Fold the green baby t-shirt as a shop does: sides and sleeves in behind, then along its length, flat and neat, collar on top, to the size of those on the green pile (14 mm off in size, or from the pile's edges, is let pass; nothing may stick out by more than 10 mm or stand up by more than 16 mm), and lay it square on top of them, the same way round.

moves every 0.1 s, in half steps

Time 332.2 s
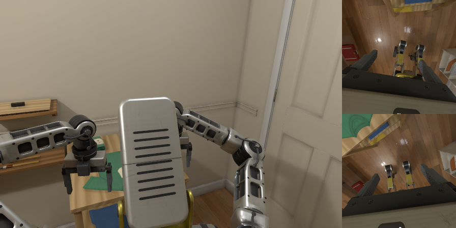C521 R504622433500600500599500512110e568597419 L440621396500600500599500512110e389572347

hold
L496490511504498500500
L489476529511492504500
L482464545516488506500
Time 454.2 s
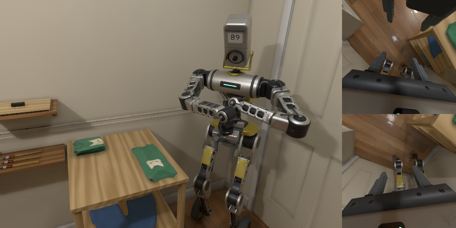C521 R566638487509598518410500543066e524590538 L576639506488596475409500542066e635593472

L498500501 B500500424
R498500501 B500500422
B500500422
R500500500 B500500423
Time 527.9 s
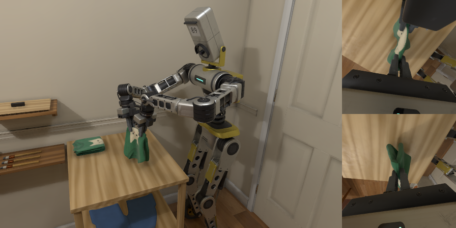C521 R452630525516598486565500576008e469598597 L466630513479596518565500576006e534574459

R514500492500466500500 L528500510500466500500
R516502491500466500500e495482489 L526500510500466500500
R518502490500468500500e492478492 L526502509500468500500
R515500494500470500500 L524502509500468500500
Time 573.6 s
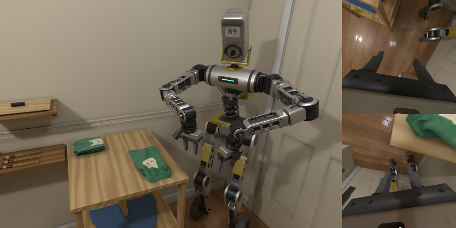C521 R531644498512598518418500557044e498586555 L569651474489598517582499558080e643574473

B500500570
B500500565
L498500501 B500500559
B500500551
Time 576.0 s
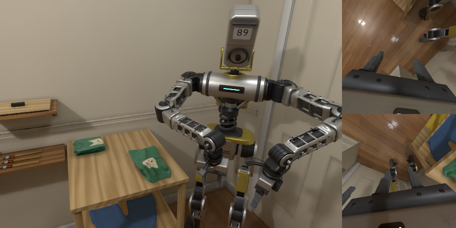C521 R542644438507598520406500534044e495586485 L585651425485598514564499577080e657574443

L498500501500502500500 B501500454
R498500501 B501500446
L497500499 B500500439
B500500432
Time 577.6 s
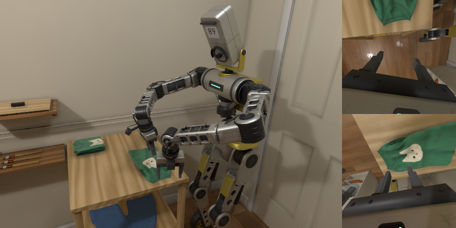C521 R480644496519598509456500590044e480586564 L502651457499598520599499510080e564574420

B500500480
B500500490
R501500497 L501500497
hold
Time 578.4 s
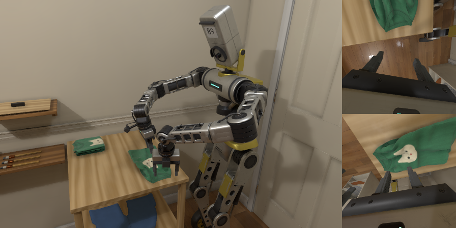C521 R478644501519598508462500593044e481586567 L498651461500598520600499505080e560574420

R489502516499514503500 L492494508498506501500
R485502520499518503503 L490492511498508501503
R479502527499524503500 L487492514498508501500
R477504532500528504494 L485492515497510499500
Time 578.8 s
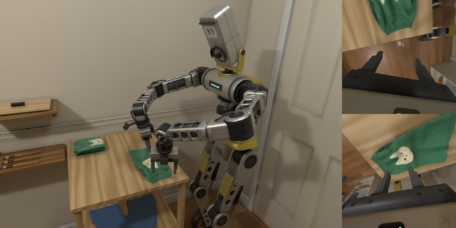C521 R475644506518598505475499597047e479586573 L496649463500598519600500500083e557573422

R476504534500532504500 L483490516496512500495
R474504535500534504500 L482490519496514502500
R472504536500536504500 L482490519496514502500
R472506536500536504497 L481492517496514502500
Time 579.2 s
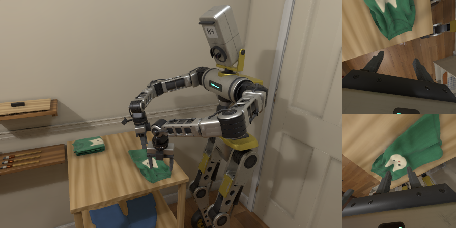C521 R469645513515599501501499600041e478587583 L492647467502599516599500490078e552573425

R471506534500534504507 L481494517496514502500
R473506533500532504500 L482498519496514502500
R475506533500532504500 L482500519496514500503
R474508531500532504500e499496533 L482504519496518500497
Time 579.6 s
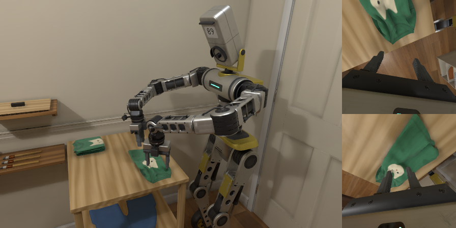C521 R463647521511599497526500596038e478588592 L488646471503599513598500479081e546573429

R472512532502534506500 L480510519494520502500
R471514534502536506496 L479514522494520502500
R472516536503538503500 L479516522494522502500e469504529
R469518535503538503500 L477518523494524502500e470502531
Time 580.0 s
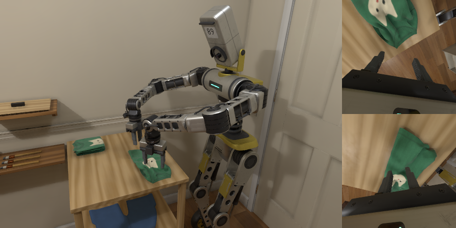C521 R458649528507600496548500587034e478588598 L484649475504600509594500466075e540574434

R470518532502536506500 L479520522495524504500
R473520533504534505500 L481522521495524504497
R476520530503534503500 L482522519494522502500
R476520526502532504503 L482522519494520502500
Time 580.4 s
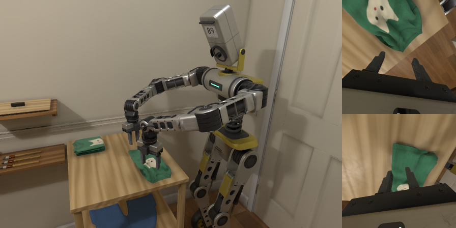C521 R451654536503600497573499568034e480589602 L479654481502600504585500447072e535576440

R481520521502526504500 L485520515494518502500
R486520517503522503495 L490520511497516503500
R488520514503518501500 L492520508499512503500
R491522510503516501500 L494520507498510501500
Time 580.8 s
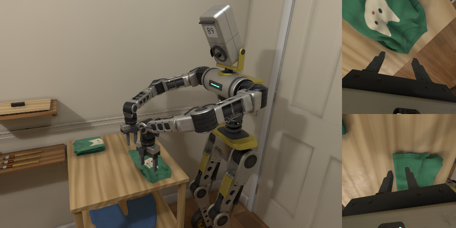C521 R448658540501600499584500554032e480591603 L477658484501600501578500437072e532578445

R492524508501516502500 L494520507498510501500
R494526507501514502500 L494522507499510503500
R494524507501512502500 L495520504499508503500
R496522506502510499500 L497516503500506500500
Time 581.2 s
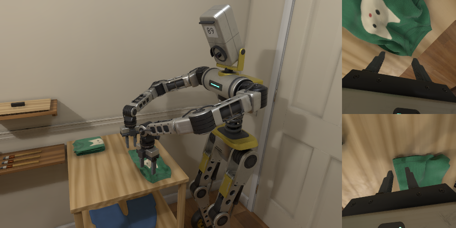C521 R446664542500600499589500545032e481593603 L476663485500600500573500432072e531581447

R497516503502508499500 L497514503500504500500
R498510501500506500500 L499510503500504500500
hold
L500500500
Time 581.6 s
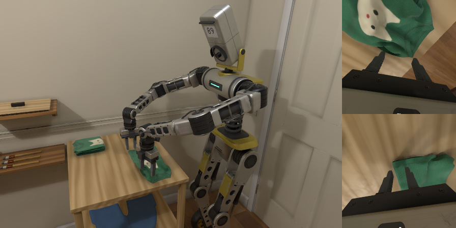C521 R446666542501600500591499541032e482594602 L475665485500600500571500430072e531583448

hold
hold
R498504501 L498504501500500500503
R498508501 L498510501
R498514501 L500516500500500500495
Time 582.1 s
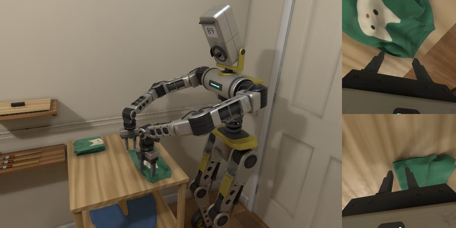C521 R446667542500600500591500540032e482595602 L475667485500600500571500430075e531583449

R498516501 L502518499
R498516501 L500518500
R498516501501498502500 L500518500
R497514499 L500518500
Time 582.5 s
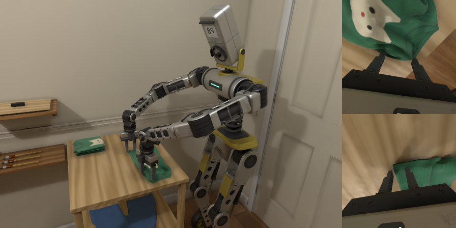C521 R445671542500600500591500541032e482596601 L475671485500600500571500430070e531586450

R497514499 L499518498498500501500
R496512502 L500516500
R498510501 L500512500
R500506500 L500506500e496498502
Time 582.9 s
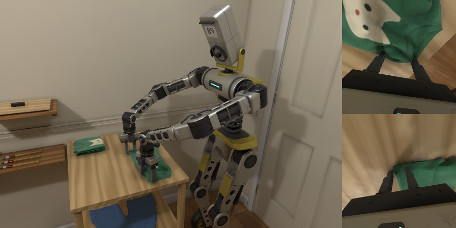C521 R445673542500600500591500541032e482597600 L475673485500600499571500430070e531588451

R500502500e496496502 Le497494499
L498500501
hold
hold
hold
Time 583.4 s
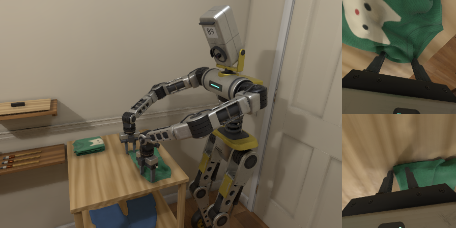C521 R445674542500600500591500541032e482597600 L475674485500600499571500430070e530587451

R500504500 L502502499
R500506500 L502504499
L500506500
R500506500
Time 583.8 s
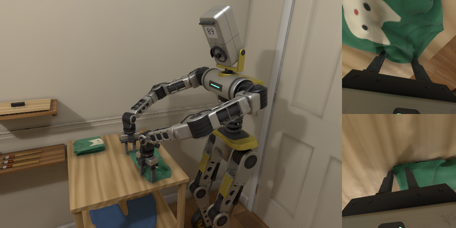C521 R445674542500600500591500541032e482597600 L475674485500600500571500430070e530587451

L500504500
R500506500
hold
L500506500
R500508500
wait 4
R500506500500500500494
L500504500
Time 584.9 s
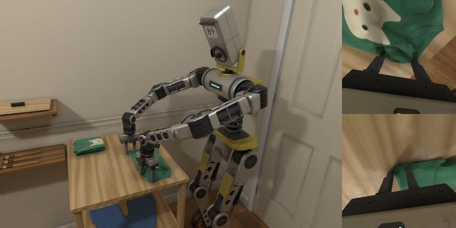C521 R445674542500600500591500541028e482597600 L475674485500600500571500430070e530588451

R500508500
hold
R500508500498500501494 L500506500
hold
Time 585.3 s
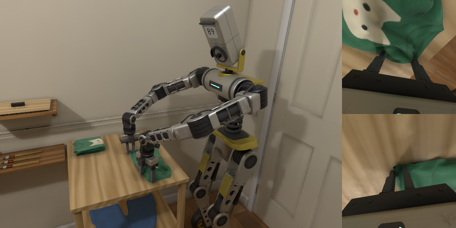C521 R445674542500600500591500541021e482597600 L475674485500600500571500430070e530588451

hold
hold
R498506501500500500495
R498508501 L500504500
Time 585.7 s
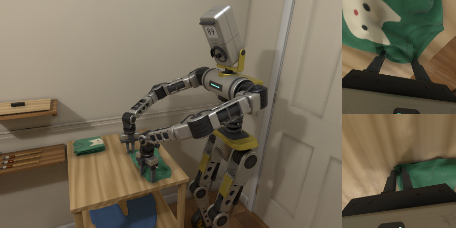C521 R445674542500600500591500541016e482597600 L475674485500600500571500430070e530588451

hold
hold
R500508500501500502494
L500506500
hold
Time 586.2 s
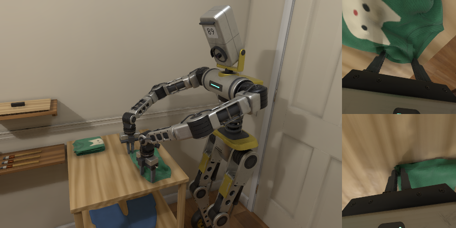C521 R445674542499600500591500541011e482597600 L475674485500600500571500430070e530588451

L500504500
R500506500500500500497
R500508500500500500504
hold
L500506500
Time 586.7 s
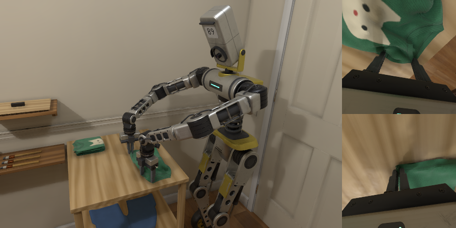C521 R445674542499600500591500541007e482597600 L475674485500600500571500430070e530588451

R498508501500500500490
hold
hold
L500504500
R501510502
hold
R501508502
L500506500
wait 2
L499506498500498500500
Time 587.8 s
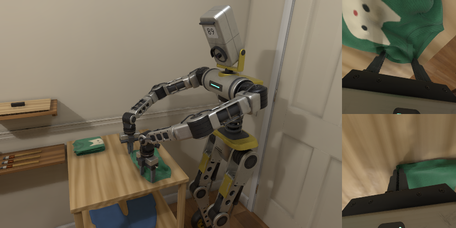C521 R444674542499600500591501541004e482597600 L475674485500600500571500430070e530588451

L499506498500496500500
R499506503 L498504496500492500500
R500506504499500498500 L498504494499486498500
R498504505 L495506493499482498500
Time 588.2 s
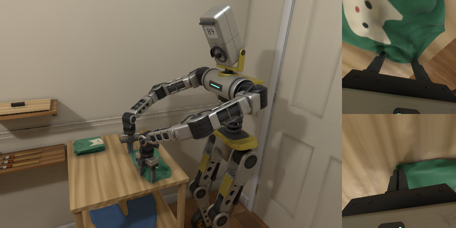C521 R444674542499600500591500541004e482597600 L475674485499600500574500433070e530588451

R499502507 L495504493500480500500
R497502508 L494504492500478500500
R497500508 L493504490500476500500
R499498507 L494504492500476500500
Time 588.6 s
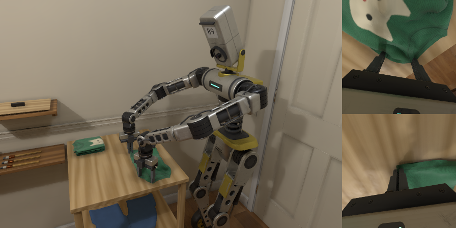C521 R444674544500600500591500541003e482597601 L474674483500600500585500447070e530588452

R498498505 L495504489500476500500
R497498503 L496504491500478500500
R497498503 L496504491500478500500
L496504491500478500500
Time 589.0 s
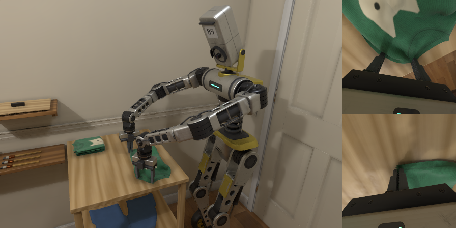C521 R444673545500600500591500541003e482597602 L473674482500600500593500462070e531589451

R497500503 L498504490500478500500
R497500503 L498504490498478501500
R497500503 L497504488498476501500e498496501
R497500503 L497504488500476500500
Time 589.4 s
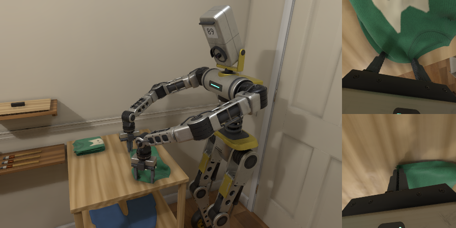C521 R443673545500600500591500541003e482596602 L472674480500600500598500478070e531589451

R498500505 L497504488500476500500
R498500505 L498504490500476500500
L498504490500478500500
R499500503 L499504492500480500500
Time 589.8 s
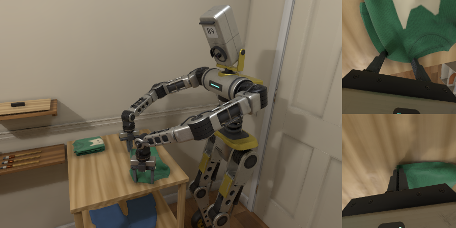C521 R443673546500600500591500541003e482596603 L472674478500600500600500493070e531589451

R499500503 L500504491500484500500
R499500503 L499504494500488500500
L500504496498492501500
hold
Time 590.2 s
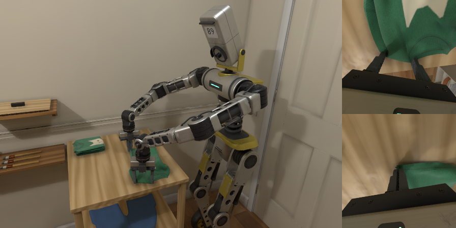C521 R443673547500600500591500541003e482596603 L472674477500600500600500504070e531589450

hold
R501500497
R501500493
R502502490 L499504498
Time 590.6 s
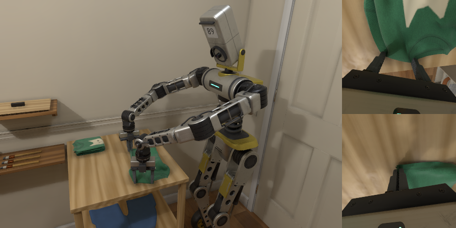C521 R443673546500600500591500541003e482596603 L472674477500600500600500505070e531589450

R503502492
R502500495 L499498498
R501500497 L499490498
L499486498
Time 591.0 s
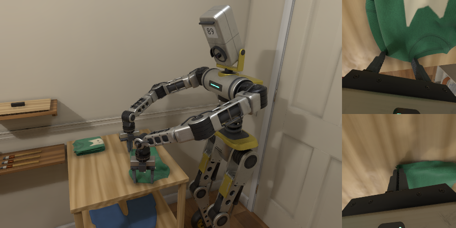C521 R443673545500600500591500541003e482597602 L472673476500600500600500505070e531588450

L500484500500498500494
L501490502500494500500
L502496504500486500487
L502500506500478500500
